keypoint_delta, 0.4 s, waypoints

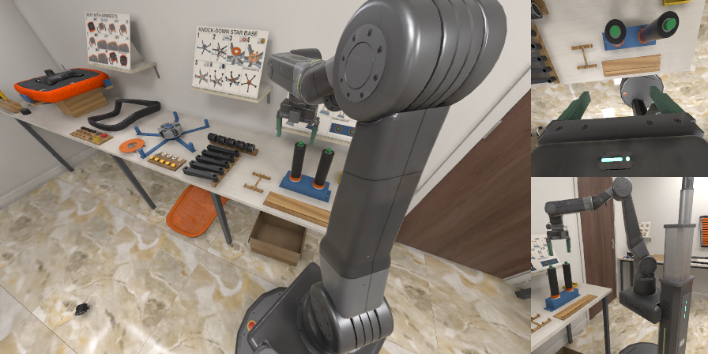R 105 373 563, 0 100 0, 90 0 -43, 110. Base. Camera 744, 0 72 70, 100 0 0

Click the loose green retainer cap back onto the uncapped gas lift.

done
